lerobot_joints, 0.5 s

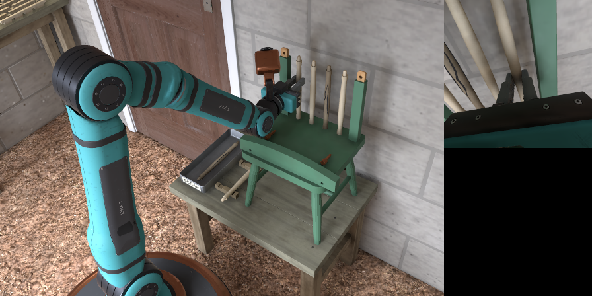R joints 28 4 132 -10 -47 7, 714 -319 418, 93 -36 1, 36 93 0, 16. Camera -439 -550 1242, 67 30 -68, 32 -94 -11
{"j1.pos": 28.2, "j2.pos": 4.2, "j3.pos": 131.6, "j4.pos": -10.0, "j5.pos": -46.9, "j6.pos": 7.0, "grip.pos": 14}

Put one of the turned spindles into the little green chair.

{"j1.pos": 28.3, "j2.pos": 4.2, "j3.pos": 131.6, "j4.pos": -10.0, "j5.pos": -46.8, "j6.pos": 7.2, "grip.pos": 29}
